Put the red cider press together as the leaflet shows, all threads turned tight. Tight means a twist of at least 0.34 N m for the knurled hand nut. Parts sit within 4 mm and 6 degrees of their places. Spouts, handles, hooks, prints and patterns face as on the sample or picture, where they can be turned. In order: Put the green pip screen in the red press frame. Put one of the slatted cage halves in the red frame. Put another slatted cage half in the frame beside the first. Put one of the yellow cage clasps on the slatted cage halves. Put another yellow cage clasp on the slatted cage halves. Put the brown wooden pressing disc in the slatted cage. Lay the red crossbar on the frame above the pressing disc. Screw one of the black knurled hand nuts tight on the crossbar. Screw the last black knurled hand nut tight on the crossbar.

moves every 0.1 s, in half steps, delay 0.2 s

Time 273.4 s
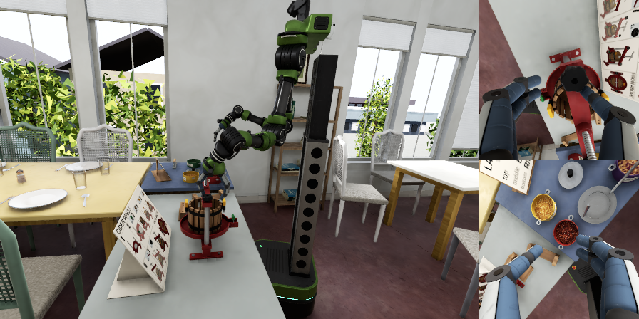C515 R465577660465594503561520577051t500465645i512534647m488534647e579548669 L479595469501600499401502516059t500541646i512465646m488464647e543545539

L535498471
Lt500495499
hold
hold
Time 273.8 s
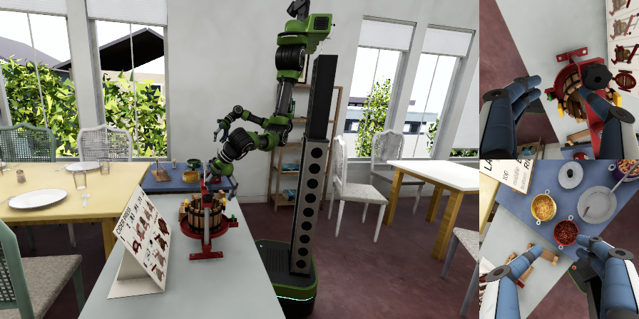C515 R465577661465594503561520577051t500465645i512534647m488534647e579548669 L485595468502600500401502517055t500537645i512465646m488464647e545545539

Lt500501500
Lt500503501
Lt500504501
L499498494t500505501
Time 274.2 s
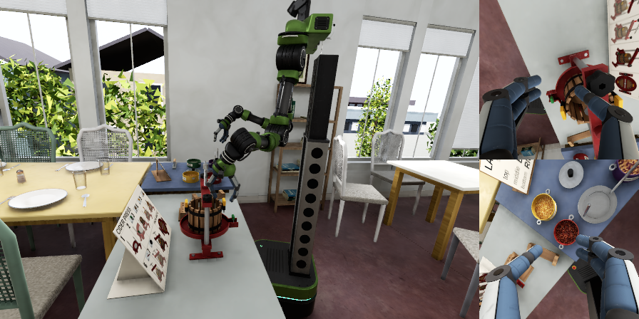C515 R465577660465594503561520577051t500465645i512534647m488534647e579548669 L486595465501600500401501516051t500533645i512465646m488464647e545545538

L500498487t500506501
L497498478t500507501
L493498464t500507501
L480498457t500508501
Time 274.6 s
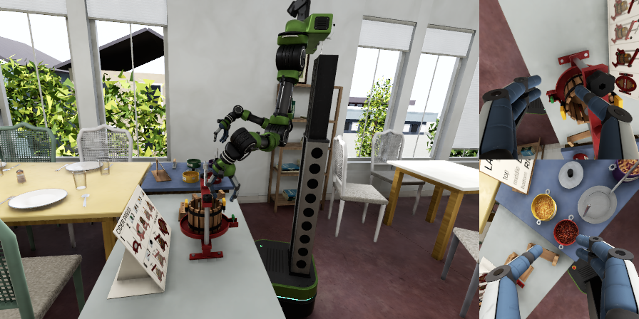C515 R465577660465594503561520577051t500465645i512534647m488534647e579548669 L486595465502600500401502516051t500533645i512465646m488464647e545545538

L468500457t500510501
L452500468t500512501
L443502486t500514501
L440502509t500515501
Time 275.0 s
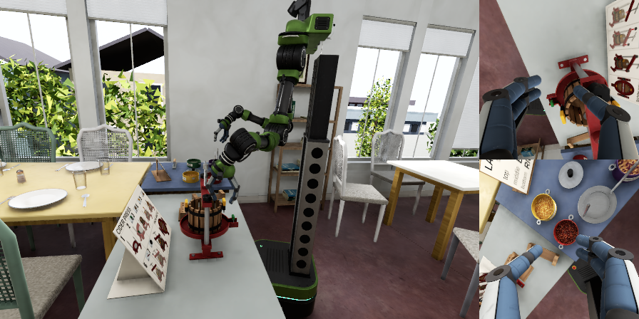C515 R465577660465594503561520577051t500465645i512534647m488534647e579548669 L485594459501600500401501516049t500531645i512465646m488464647e542543533

L447502532t500513500
L462498549t500508500
L484496556t500501500
L507496556t500494500
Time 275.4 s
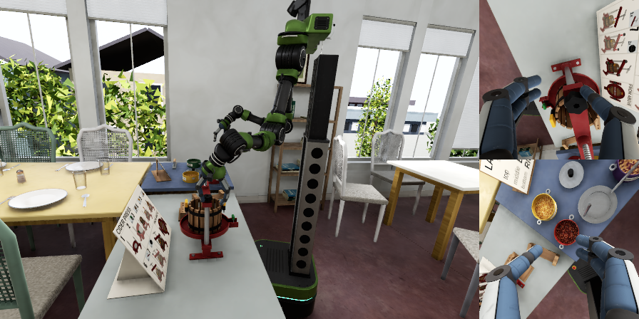C515 R464577660465594503561520577051t500465645i512534647m488534647e579548669 L475595459502600500401502515063t500545646i512465646m488464647e538541531

L529498548t500491500
L543500536
L552500518
L552500498t500496499
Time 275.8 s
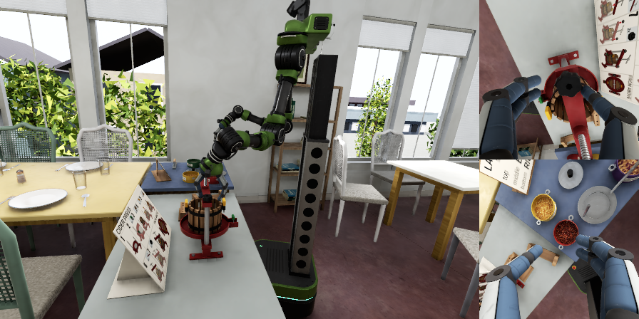C515 R465577660465594503561520577051t500465645i512534647m488534647e579548669 L476595468502600499401502515059t500541646i512465646m488464647e542544537

L550500478t500495499
L539498462
L523498447t500495499
L504498440t500497500
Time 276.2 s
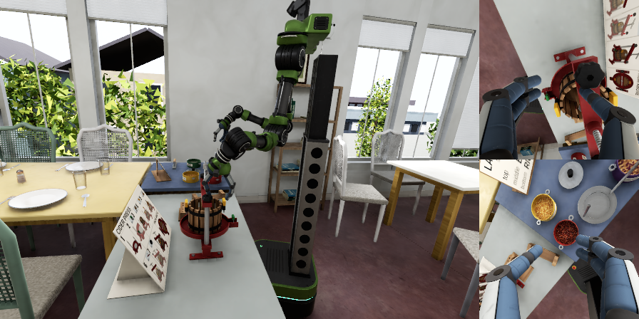C515 R465577661465594503561520577051t500465645i512534647m488534647e579548669 L484595468502600500401502516057t500539645i512465646m488464647e545545539

L483498441
L467500454t500504501
L454500472t500506501
L448500492t500508501
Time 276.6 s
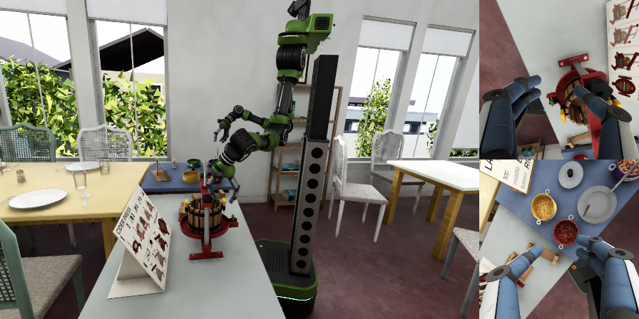C515 R465577660465594503561520577051t500465645i512534647m488534647e579548669 L486595461501600500401501516049t500531644i512465646m488464647e543543534

L445500515t500510501
L453500534t500511501
L467500553t500510501
L481498556
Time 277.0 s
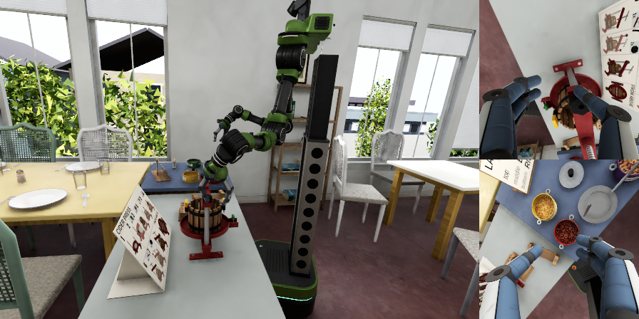C515 R465577660465594503561520577051t500465645i512534647m488534647e579548669 L477595457502600499401502515053t500534645i512465646m488464647e538541530

L482496542
L484496521500484500500t500497500
L488500503500448500500t500496500
L492500494500414500500t500496500
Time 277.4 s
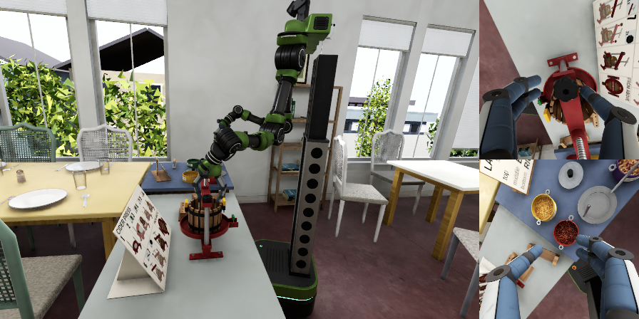C515 R465577661465594503561520577051t500465645i512534647m488534647e579548669 L473595465502600499401502515060t500542646i512465646m488464647e539542533

L495500494500392500500t500497500
L495496496499392502500
L499496502499406502500
L499496502498430503500
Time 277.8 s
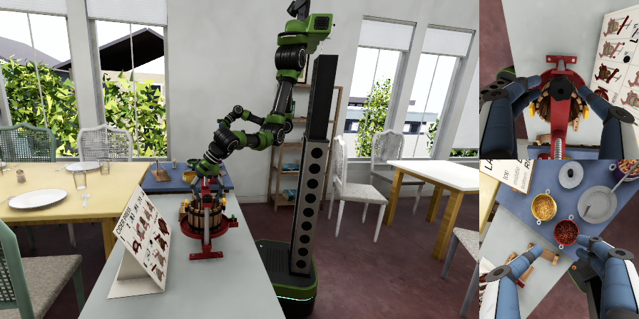C515 R465577660465594503561520577051t500465645i512534647m488534647e579548669 L471596464503600501402503479056t500538646i512465646m488464647e539543537

hold
L502498501499480502500
L502498501
hold
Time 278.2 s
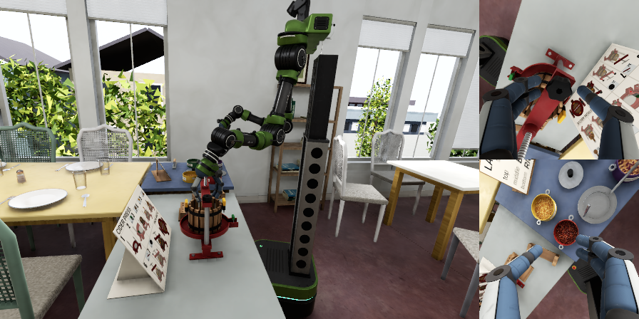C515 R465577660465594503561520577051t500465645i512534647m488534647e579548669 L471595464501600501421502439056t500537646i512465646m488464647e540544540

hold
hold
Lt500495500i500504501m500505500
hold
Lt500495500i500505501m500505500
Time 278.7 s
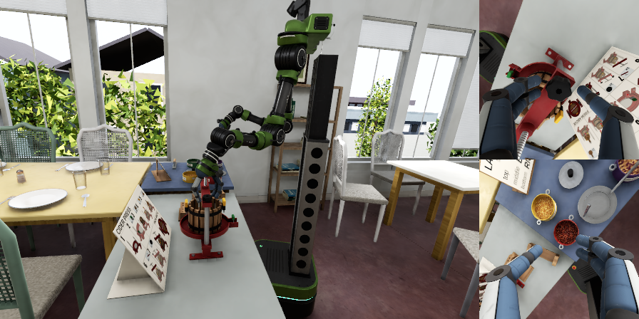C515 R465577660465594503561520577051t500465645i512534647m488534647e579548669 L471595464501600501423502437055t500537646i512465646m488464647e540544540

Lt500494500i500505500m500505500
Lt500494500i500506500m500505500
Lt500494500i500506500m500505500
Lt500494500i500506500m500505500
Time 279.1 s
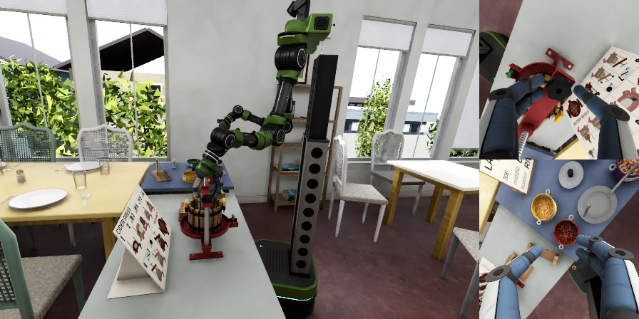C515 R465577660465594503561520577051t500465645i512534647m488534647e579548669 L471595464501600501423502437043t500531646i512470647m488470647e540544540

Lt500494500i500506500m500505500
Lt500499500i500506500m500505500
Lt500500499i500501499m500505500
Lt500492497i500505498m500504499
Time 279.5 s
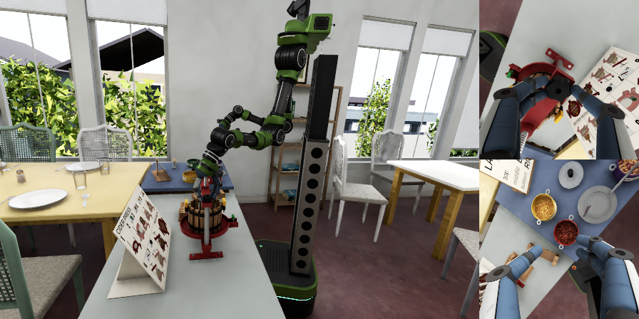C515 R465577660465594503561520577051t500465645i512534647m488534647e579548669 L471595464501600501423502437033t500526646i512476647m488476647e540544540

Lt500478492i500515495m500513496
Lt500467485i500524491m500522491
Lt500464482i500527489m500525489
L503496502500510500500
L505496504500532500500i500527489
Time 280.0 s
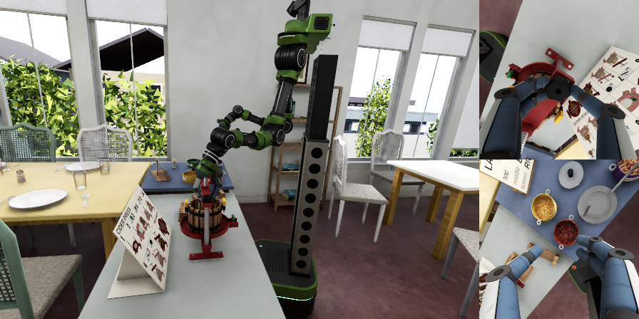C515 R465577660465594503561520577051t500465645i512534647m488534647e579548669 L471596464501600501423502437029t500524645i512477646m488478646e540544540

L505496504500558500500
L505496504500578500500
L505496504499590502500
L505496504500596503500
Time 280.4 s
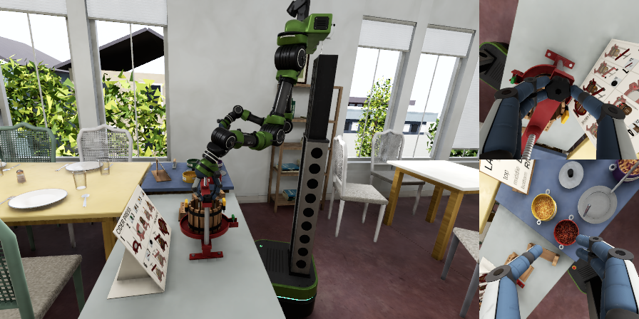C515 R465577660465594503561520577051t500465645i512534647m488534647e579548669 L471596464502600501410503457029t500523645i512478646m488478646e540544539

L505496504500596503500
L503496502502590501500
L503496502502574501500
L503496502502548501500
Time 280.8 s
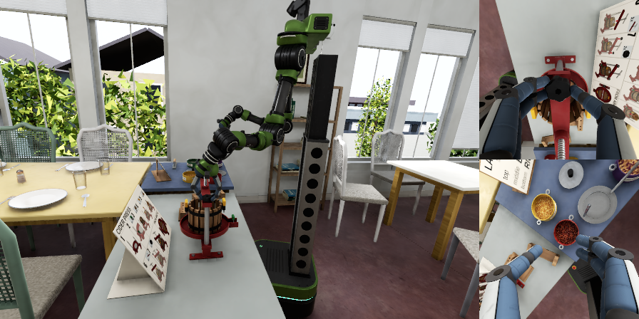C515 R465577660465594503561520577051t500465645i512534647m488534647e579548669 L471596464502600500400502501028t500523645i512478646m488478646e539543535

hold
L503496502499510502500
Lt500467484m500525490
hold
